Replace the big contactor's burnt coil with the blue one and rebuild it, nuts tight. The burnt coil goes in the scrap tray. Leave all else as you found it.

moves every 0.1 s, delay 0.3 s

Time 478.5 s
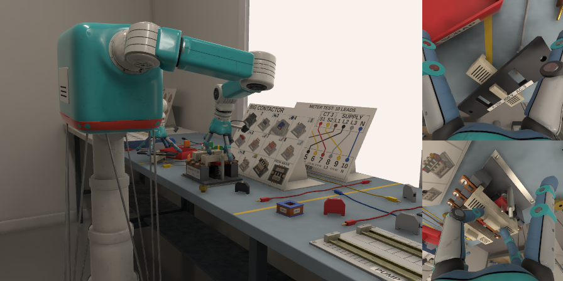C509 R509569620488597522412500452043t500472622i592500612m500528623r404500609e535499541 L445589704500600500596500472126t500602602i602500603m500399604r397500602e388494724

L503455492
L508455482
L512460475
L512470478
Rm500502501 L508480485
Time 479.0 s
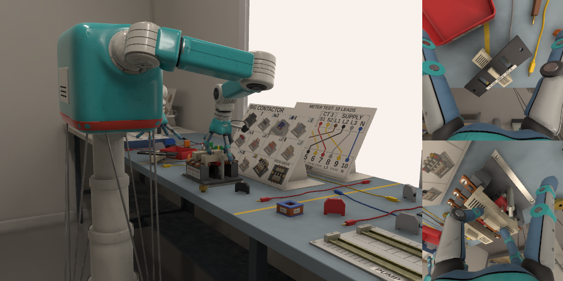C509 R509568620488597522412500452044t500471623i592500612m500528623r404500609e535498541 L447570700500600500596500472126t500602602i602500602m500399604r397500602e385484724

Rm500502500 L503490492
hold
hold
L500499500
hold
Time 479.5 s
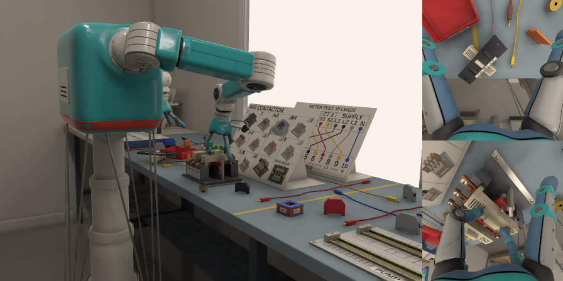C509 R509568620488597522412500452044t500471623i592500612m500529623r404500609e535498541 L450561693500600500596500472126t500602602i602500602m500399604r397500602e389483724

hold
Lt500499502m500500499
Lt500491508i498500502m500507506r502500502
Rt500501499 Lt500481516i496500504m500517514r504500505
Lt500476516i495500506m500524516r506500506
Lt500481512m500520512
Rm500501501 Lt500487506i497500503m500512506
Rt500499501 Lm500504501r499500499
